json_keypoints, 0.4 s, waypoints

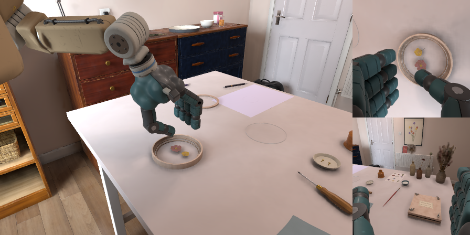R 688 -199 296, 50 86 -7, 87 -50 3, 156, tips 0 -96 181, 43 93 184, 14 93 184, -14 93 184, -43 93 184. L 248 444 101, 30 25 -92, -70 -61 -39, 32, tips 0 20 180, 43 -38 184, 14 -38 184, -14 -38 184, -43 -38 184. Camera 350 -106 422, -15 87 -47, 99 16 -4
{"right": {"points": [627.9, -302.3, 304.6, 611.7, -154.7, 293.8, 764.3, -242.9, 298.4], "thumb": [0.0, -95.8, 180.6], "index": [42.7, 92.9, 183.7], "middle": [14.2, 92.9, 183.7], "ring": [-14.2, 92.9, 183.7], "little": [-42.7, 92.9, 183.7]}, "left": {"points": [212.1, 414.0, 211.9, 229.4, 427.9, 91.1, 265.6, 459.4, 111.2], "thumb": [0.0, 20.0, 179.8], "index": [42.7, -37.7, 183.5], "middle": [14.2, -37.7, 183.5], "ring": [-14.2, -37.7, 183.5], "little": [-42.7, -37.7, 183.5]}}

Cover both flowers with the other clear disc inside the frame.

{"right": {"points": [627.9, -303.1, 304.3, 611.6, -155.4, 293.4, 764.3, -243.7, 298.2]}, "left": {"points": [211.7, 412.7, 210.8, 236.3, 433.4, 93.8, 260.3, 454.2, 107.7], "thumb": [0.0, 1.0, 180.3], "index": [42.7, -31.7, 189.0], "middle": [14.2, -31.7, 189.0], "ring": [-14.2, -31.7, 189.0], "little": [-42.7, -31.7, 189.0]}}
